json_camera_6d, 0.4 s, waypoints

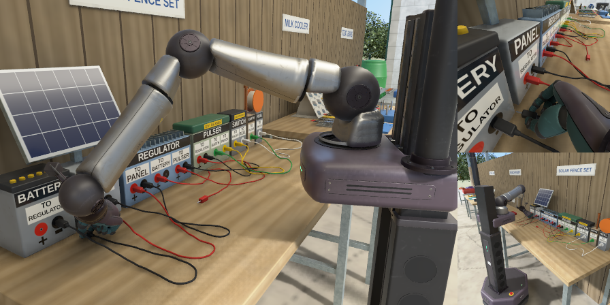R -335 188 844, -51 72 47, 44 -25 86, 1, tips 16 35 124, 16 59 125, 6 44 72, -10 40 64, -21 39 58. Base. Camera 425, 0 -96 -27
{"arm": {"position": [-0.335, 0.188, 0.844], "rotation": [-0.739, -0.648, 0.184, 0.437, -0.253, 0.863], "gripper": 0.001, "thumb": [0.016, 0.035, 0.124], "index": [0.016, 0.059, 0.125], "middle": [0.006, 0.044, 0.072], "ring": [-0.010, 0.040, 0.064], "little": [-0.021, 0.039, 0.058]}, "base": [0.000, 0.000, 0.000]}

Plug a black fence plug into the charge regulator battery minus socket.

{"arm": {"position": [-0.327, 0.162, 0.832], "rotation": [-0.739, -0.648, 0.184, 0.437, -0.253, 0.863], "gripper": 0.000, "thumb": [0.016, 0.042, 0.122], "index": [0.017, 0.052, 0.123], "middle": [0.006, 0.044, 0.068], "ring": [-0.010, 0.040, 0.059], "little": [-0.020, 0.040, 0.055]}, "base": [0.000, 0.000, 0.000]}
